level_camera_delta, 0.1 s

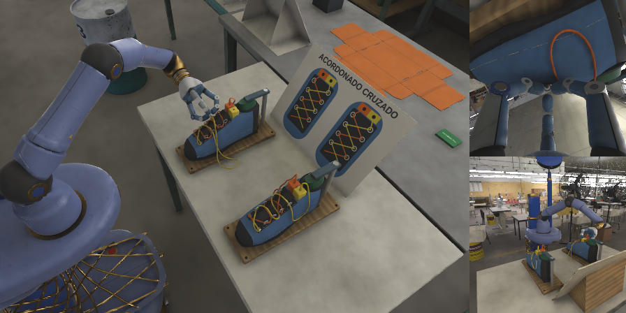R -77 728 729, 60 30 -74, 59 -79 15, 13, tips 0 -15 132, 13 7 132, -12 7 133. Base. Camera 856, 0 79 61, 100 0 0

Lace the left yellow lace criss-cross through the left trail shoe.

R505503494500500500501t500501500i500500500m499500500 B500500500
